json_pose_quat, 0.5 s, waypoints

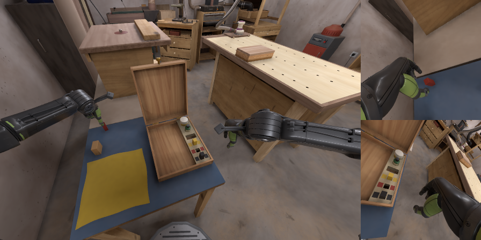R 424 -199 134, -1 -1 -100, 100 0 -1, 20, tips 15 22 124, 15 72 126, 6 43 74, -10 40 66, -22 40 59. L 607 409 78, -1 0 -100, -83 -56 1, 31, tips 15 -15 125, 15 -78 126, 6 -44 74, -10 -40 66, -21 -39 60. Base. Camera 104 -1 578, 70 -1 -71, -2 -100 0
{"right": {"position": [0.424, -0.199, 0.134], "rotation": [0.003, -0.706, -0.708, 0.007], "gripper": 0.020, "thumb": [0.015, 0.022, 0.124], "index": [0.015, 0.072, 0.126], "middle": [0.006, 0.043, 0.074], "ring": [-0.010, 0.040, 0.066], "little": [-0.022, 0.040, 0.059]}, "left": {"position": [0.607, 0.409, 0.078], "rotation": [0.002, 0.884, -0.467, -0.006], "gripper": 0.031, "thumb": [0.015, -0.015, 0.125], "index": [0.015, -0.078, 0.126], "middle": [0.006, -0.044, 0.074], "ring": [-0.010, -0.040, 0.066], "little": [-0.021, -0.039, 0.060]}, "base": [0.000, 0.000, 0.000]}

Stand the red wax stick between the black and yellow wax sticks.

{"right": {"rotation": [0.001, -0.702, -0.712, 0.007], "thumb": [0.015, 0.023, 0.124], "index": [0.015, 0.071, 0.126], "middle": [0.006, 0.043, 0.075]}, "left": {"position": [0.607, 0.408, 0.048], "rotation": [0.002, 0.882, -0.470, -0.005], "gripper": 0.017, "thumb": [0.015, -0.022, 0.124], "index": [0.016, -0.069, 0.125], "middle": [0.006, -0.044, 0.073]}}
